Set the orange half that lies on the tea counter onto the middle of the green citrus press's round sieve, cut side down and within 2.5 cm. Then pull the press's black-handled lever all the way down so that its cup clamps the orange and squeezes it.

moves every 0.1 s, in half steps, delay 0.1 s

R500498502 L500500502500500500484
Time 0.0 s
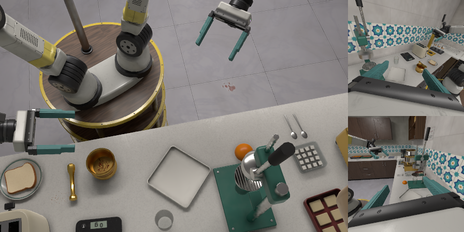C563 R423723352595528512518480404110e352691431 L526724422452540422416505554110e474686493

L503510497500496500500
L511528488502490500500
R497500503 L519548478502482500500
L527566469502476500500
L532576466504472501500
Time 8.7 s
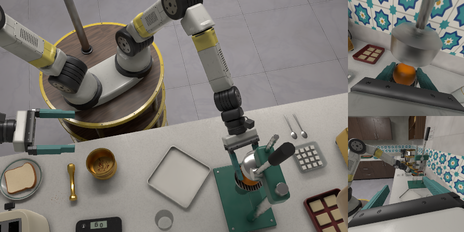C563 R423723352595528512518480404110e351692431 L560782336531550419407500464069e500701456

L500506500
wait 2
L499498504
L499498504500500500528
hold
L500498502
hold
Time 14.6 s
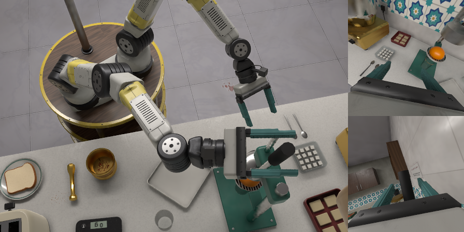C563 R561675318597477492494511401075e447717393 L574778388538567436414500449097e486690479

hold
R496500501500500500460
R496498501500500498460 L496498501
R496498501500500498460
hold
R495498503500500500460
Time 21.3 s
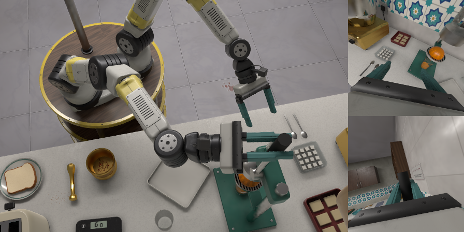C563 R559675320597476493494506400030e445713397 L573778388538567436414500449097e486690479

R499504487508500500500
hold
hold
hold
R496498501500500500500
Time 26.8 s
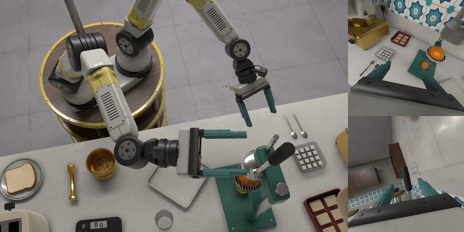C563 R535681319597477491494511401075e431700405 L573778388538567436414500449097e486690479

done
